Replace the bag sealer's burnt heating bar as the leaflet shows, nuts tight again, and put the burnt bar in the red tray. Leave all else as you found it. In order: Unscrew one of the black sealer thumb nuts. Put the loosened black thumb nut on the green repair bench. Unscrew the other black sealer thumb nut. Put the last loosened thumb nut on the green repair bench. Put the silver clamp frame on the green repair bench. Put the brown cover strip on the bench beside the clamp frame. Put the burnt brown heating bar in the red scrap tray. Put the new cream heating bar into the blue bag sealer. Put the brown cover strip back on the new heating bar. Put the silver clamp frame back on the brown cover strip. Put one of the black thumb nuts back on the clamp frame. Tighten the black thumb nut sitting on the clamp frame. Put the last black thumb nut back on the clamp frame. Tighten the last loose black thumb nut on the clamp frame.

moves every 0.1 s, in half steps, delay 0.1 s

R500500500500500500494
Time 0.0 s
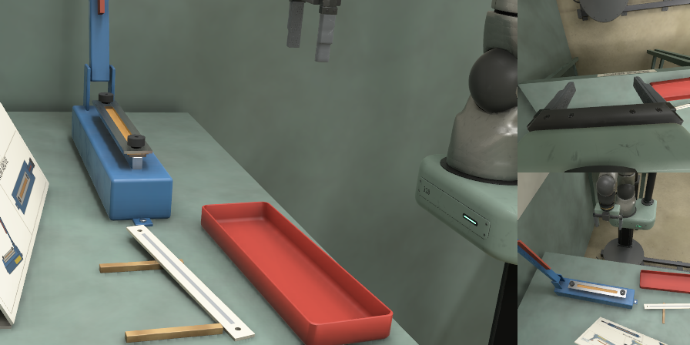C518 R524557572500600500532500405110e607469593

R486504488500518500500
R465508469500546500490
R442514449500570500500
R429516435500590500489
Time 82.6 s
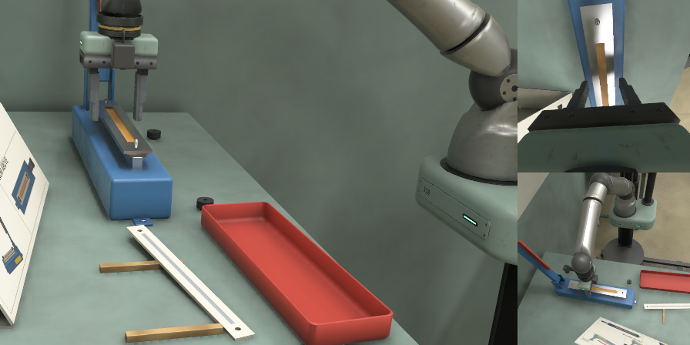C518 R451587557500600500595500532057e534507586

R500500500500500500460
hold
hold
R500500500500500500460
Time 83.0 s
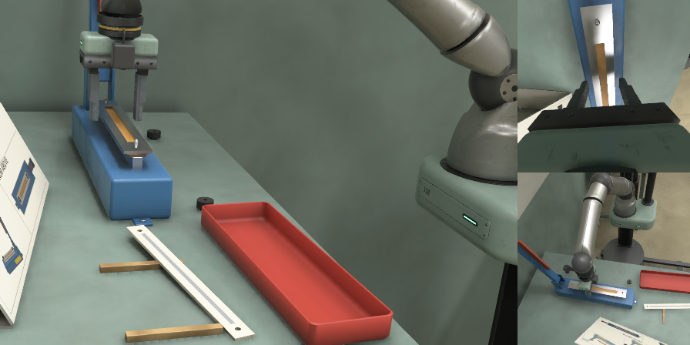C518 R451587557500600500595500532045e534507586

R500500500500500500490
R500500500500500500490
R500500500500500500490
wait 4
R500478500
R502458501
R515448506
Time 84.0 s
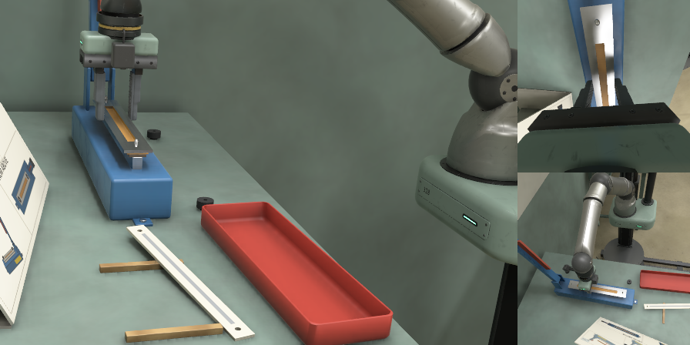C518 R451586557500600500595500532040e535507586

R529454514
R550470526
R567488536
R580496545
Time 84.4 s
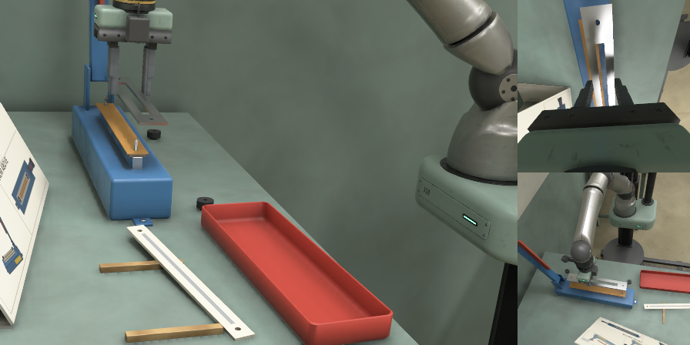C518 R456577559499600500595500533040e542499588

R586498546
R587504545
R582516542
R565544535
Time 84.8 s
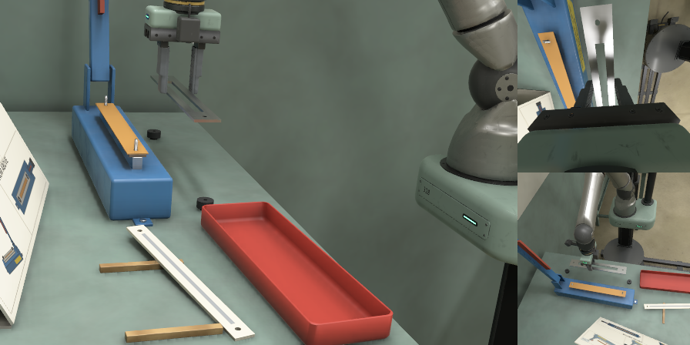C518 R476577570499600500595501532040e557485594

R545570526
R524588514
R509590505
R500580500
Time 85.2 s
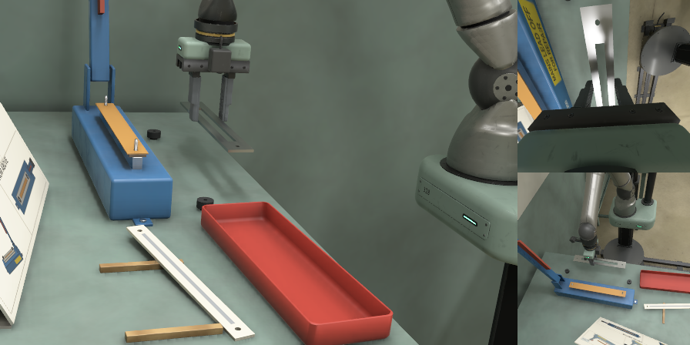C518 R487591576500600500595500532040e560483596

R500562500
R501542498
R501526498
hold
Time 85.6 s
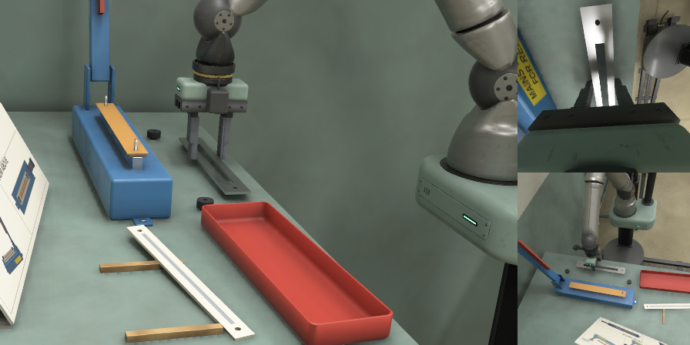C518 R487605576500600500595500532040e553488596

R500500500
R500498500
hold
R500500500500500500515
hold
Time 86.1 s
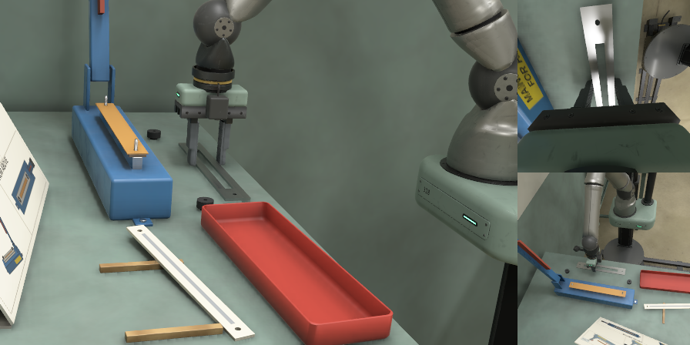C518 R487607576500600500595500532040e552489596

hold
hold
hold
hold
R502472501
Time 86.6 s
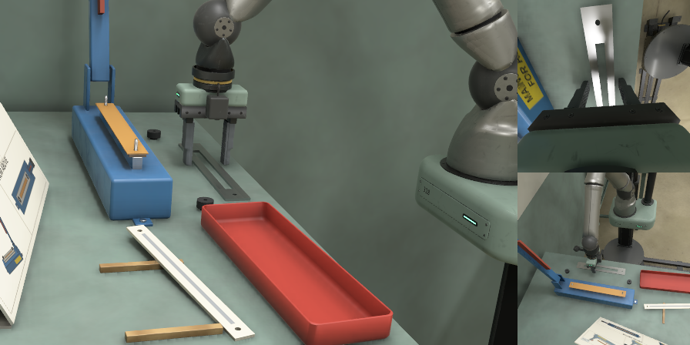C518 R487607576500600500595500532055e552489596

R500442500
R500418500
R497406498
R484402491
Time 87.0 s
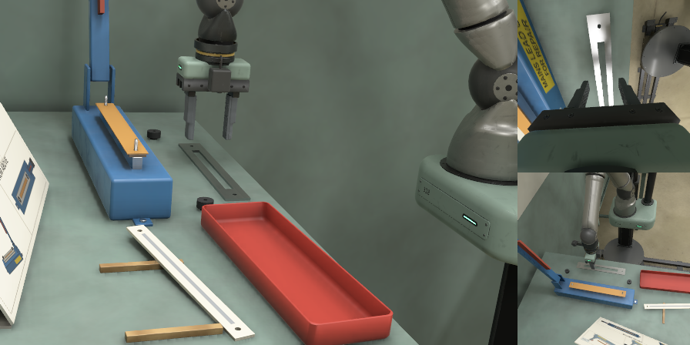C518 R487596576500600500595500533055e558485596

R466412483499500497496
R442440469
R422468459500500500500
R412490453
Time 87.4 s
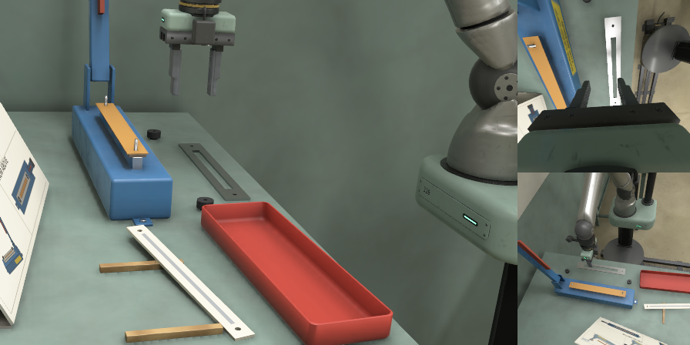C518 R477577571500600500595500532051e559484595

R410498452500500500496
R412504453
R422508456
R443524470
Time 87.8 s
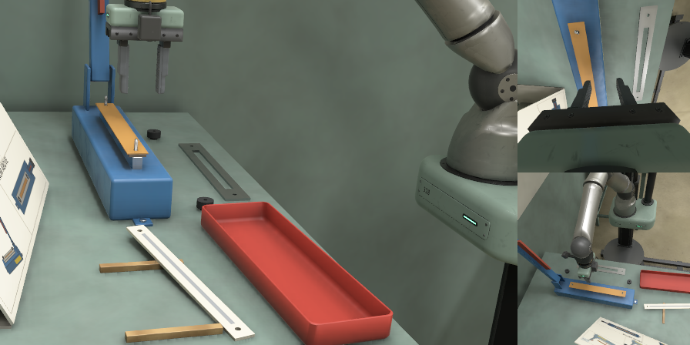C518 R458576560501600500595499533047e543497589

R464540482
R482540492
R495530497
R502524501
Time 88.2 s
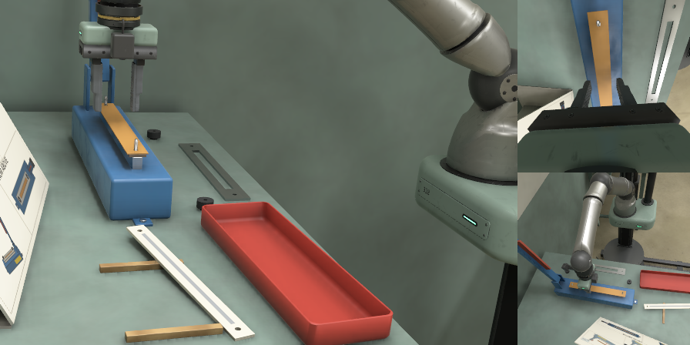C518 R451584557501600500595499533047e535507585

R500524500
R500514500
hold
hold
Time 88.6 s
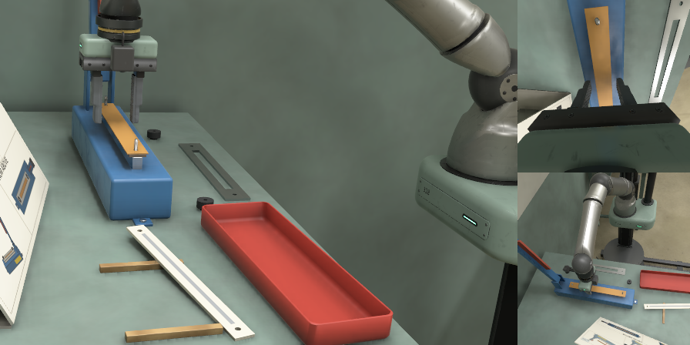C518 R451587557500600500595500532047e534508586

R500500500500500500460
R500502500500500500460
R500500500500500500471
hold
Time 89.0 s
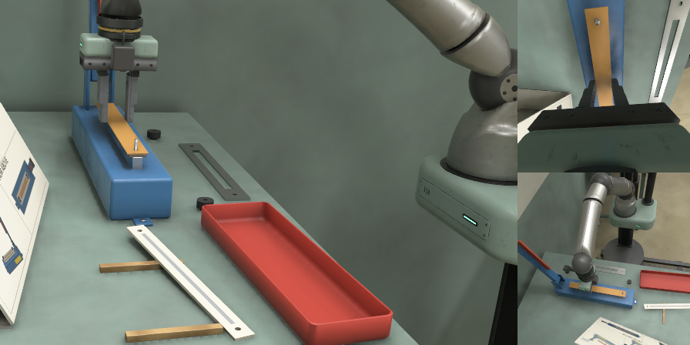C518 R451587557500600500595500532029e534508586

hold
hold
R500490500
R500480500
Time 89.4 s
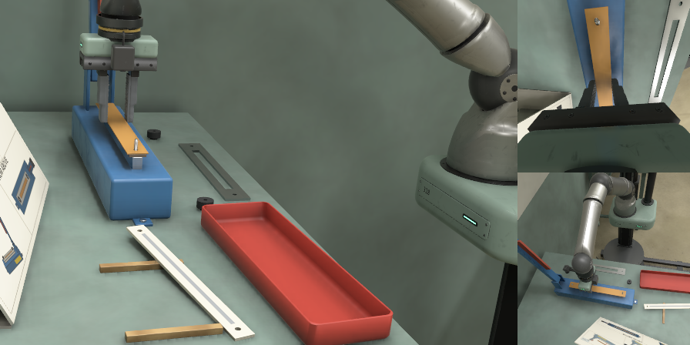C518 R451587557500600500595500532029e534508586

R500474500
R502472501
R510464506
R523458515
